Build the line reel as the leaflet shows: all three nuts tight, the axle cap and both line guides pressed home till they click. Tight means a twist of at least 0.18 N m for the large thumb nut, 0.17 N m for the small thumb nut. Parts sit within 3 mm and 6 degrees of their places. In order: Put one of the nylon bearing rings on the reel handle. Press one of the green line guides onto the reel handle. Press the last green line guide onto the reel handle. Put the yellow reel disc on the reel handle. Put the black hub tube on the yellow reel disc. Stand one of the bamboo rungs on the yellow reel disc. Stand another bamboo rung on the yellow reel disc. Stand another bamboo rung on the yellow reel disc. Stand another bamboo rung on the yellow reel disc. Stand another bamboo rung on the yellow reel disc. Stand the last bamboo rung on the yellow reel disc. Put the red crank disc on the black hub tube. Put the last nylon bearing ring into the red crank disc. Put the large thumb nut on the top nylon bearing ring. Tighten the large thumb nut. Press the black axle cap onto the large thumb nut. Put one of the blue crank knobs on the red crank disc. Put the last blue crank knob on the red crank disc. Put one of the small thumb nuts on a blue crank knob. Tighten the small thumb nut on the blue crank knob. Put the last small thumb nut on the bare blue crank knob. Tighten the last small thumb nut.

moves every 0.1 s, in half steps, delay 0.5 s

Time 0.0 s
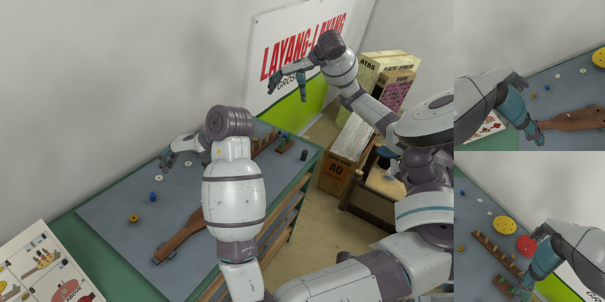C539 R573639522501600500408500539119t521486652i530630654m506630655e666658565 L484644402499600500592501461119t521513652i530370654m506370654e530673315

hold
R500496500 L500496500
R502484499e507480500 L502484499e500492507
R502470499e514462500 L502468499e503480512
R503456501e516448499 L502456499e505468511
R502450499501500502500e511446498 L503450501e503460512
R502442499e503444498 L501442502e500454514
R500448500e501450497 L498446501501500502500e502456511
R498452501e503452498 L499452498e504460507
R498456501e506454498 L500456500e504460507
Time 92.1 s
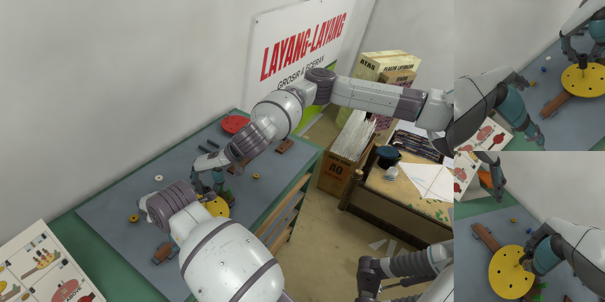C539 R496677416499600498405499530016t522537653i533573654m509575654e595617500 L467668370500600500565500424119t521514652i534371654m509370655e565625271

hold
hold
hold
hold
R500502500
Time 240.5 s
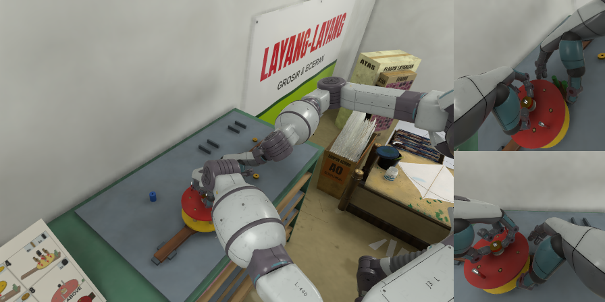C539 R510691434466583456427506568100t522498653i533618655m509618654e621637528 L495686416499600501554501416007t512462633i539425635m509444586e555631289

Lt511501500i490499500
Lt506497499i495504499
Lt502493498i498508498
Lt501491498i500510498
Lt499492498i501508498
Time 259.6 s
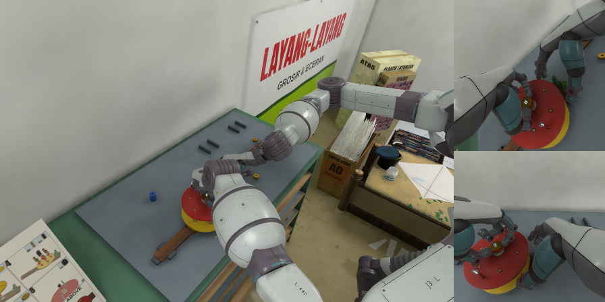C539 R510691434466583456427506568100t522498653i533618655m509618654e621637528 L495686416499600501554501416010t515464633i536423635m509444586e555631289

L500502500t504504500i496495500
Lt511504500i490495500
Lt514503500i487495500
Lt511501500i490498500
Lt506498499i495503499
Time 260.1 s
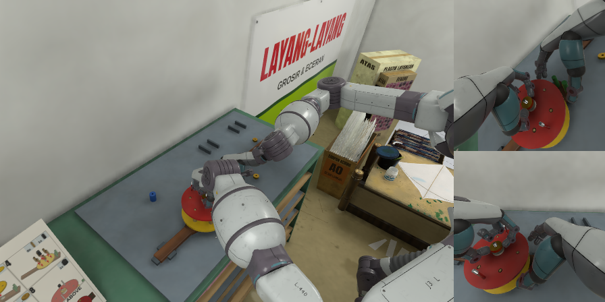C539 R510691434466583456427506568100t522498653i533618655m509618654e621637528 L495686416499600501554501416010t509464633i541422635m509444586e555631289

Lt503494498i499508498
Lt501491498i500510498
Lt499492498
Lt498492498i502508497
Lt497492498i503508497
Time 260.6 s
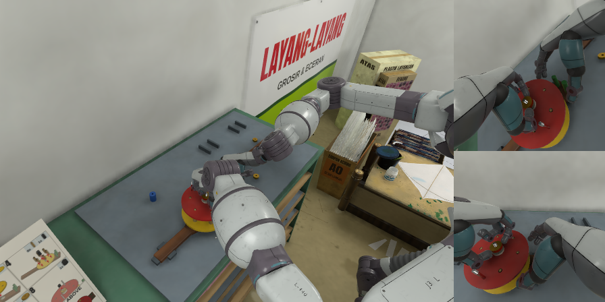C539 R510691434466583456427506568100t522498653i533618655m509618654e621637528 L495687416499600501554501416017t524468634i528416635m509444586e555631289

Lt497492498i505509497
Lt496491498i505509497
Lt496490498i505510497
Lt496490498i503510497
Lt497490497i502510497
Lt499490497
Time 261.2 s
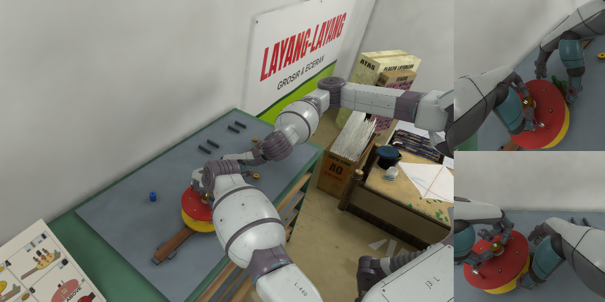C539 R510691434466583456427506568100t522498653i533618655m509618654e621637528 L495686416499600501554501416013t523466634i528420635m509444586e555631289

Lt497499500i503501500
L498500500t496502500i503497500
Lt497504500i502496500
Lt502504500i498495500
Lt509504500i492494500
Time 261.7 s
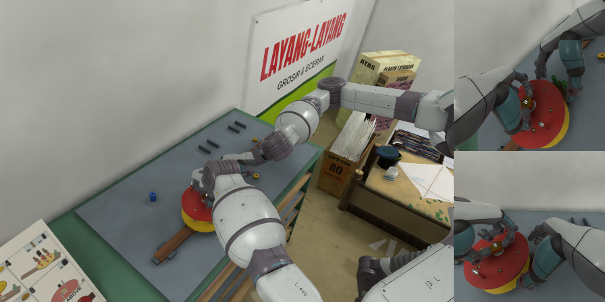C539 R510691434466583456427506568100t522498653i533618655m509618654e621637528 L495686416499600501554501416008t514463634i538424635m509444586e555631289

Lt514504500i488495500
Lt513503500i489496500
Lt508499499i493501499
Lt503495499i497506499
Lt501491498i499510498
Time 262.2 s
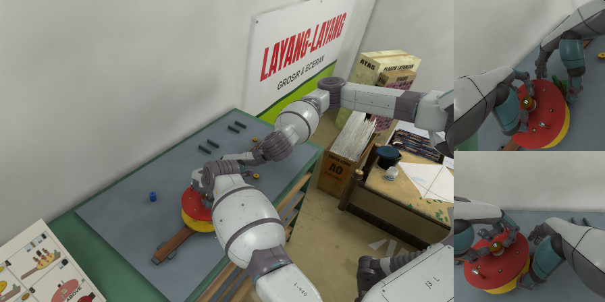C539 R510691434466583456427506568100t522498653i533618655m509618654e621637528 L495687416499600501554501416012t509465633i541421635m509444586e555631289

Lt499492498i501510497
hold
Lt497492498i503508497
Lt496492498i504508497
Lt496491498i505509497
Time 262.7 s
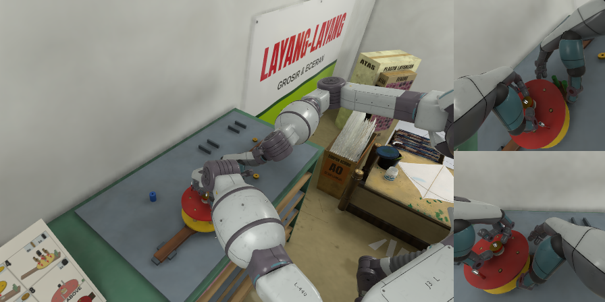C539 R510691434466583456427506568100t522498653i533618655m509618654e621637528 L495686416499600501554501416016t525467633i527418635m509444586e555631289

Lt496490497i505509497
Lt496490497i504510497
Lt497489498i503509497
Lt498490498i501509497
Lt497498500i503501500
